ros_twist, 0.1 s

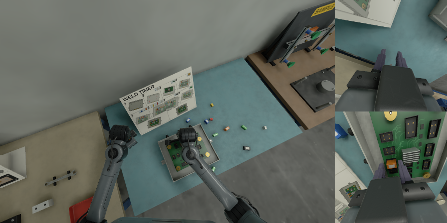R 335 -80 914, 0 0 -100, -90 -43 0, 40. L 330 209 937, 0 0 -100, -73 -68 0, 32. Base. Camera 216 2 1714, 36 1 -93, 3 -100 0

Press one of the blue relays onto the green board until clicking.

right_twist: {linear: {x: 0.034, y: -0.037, z: 0.015}, angular: {x: 0.00, y: 0.00, z: 0.00}}
right_gripper: {position: 0.048}
left_twist: {linear: {x: 0.000, y: 0.000, z: 0.000}, angular: {x: 0.00, y: 0.00, z: 0.00}}
left_gripper: {position: 0.032}
cmd_vel: {linear: {x: 0.000, y: 0.000}, angular: {z: 0.00}}
